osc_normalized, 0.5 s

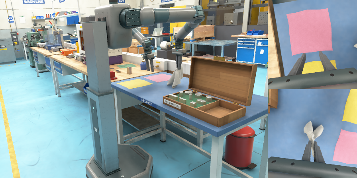R 581 -112 157, -1 0 -100, -1 100 0, 10. L 510 202 98, 15 0 -99, 0 -100 0, 55. Base. Camera -724 -1501 566, 50 82 -30, 85 -53 -5

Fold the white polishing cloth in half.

[0.247, 0.001, -0.179, 0.000, 0.000, 0.000, 0.91, 0.000, 0.000, 0.000, 0.000, 0.000, 0.000, 0.13, 0.000, 0.000, 0.000]
